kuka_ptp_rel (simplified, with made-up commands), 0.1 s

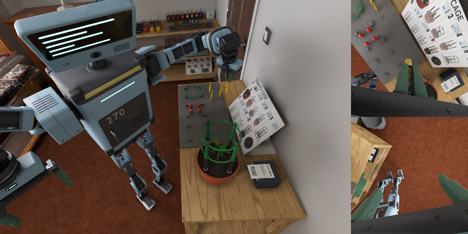R joints -6 135 29 94 134 -94 23, 373 -375 559, 3 0 -100, 0 -100 0, 110. L joints 116 78 -87 110 -89 115 -60, 346 477 418, 0 20 -98, 100 0 0, 7. Torso joints 521. Base. Camera 730 -242 973, -53 45 -72, 71 70 -9

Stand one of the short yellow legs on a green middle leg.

R: PTP_REL {A1 -0.23, A2 0.05, A3 -0.02, A4 0.06, A5 0.01, A6 0.11, A7 0.04}
L: PTP_REL {A1 1.54, A2 -3.83, A3 -1.90, A4 -2.10, A5 1.38, A6 -0.58, A7 1.83}
L: GRIP(0.0)
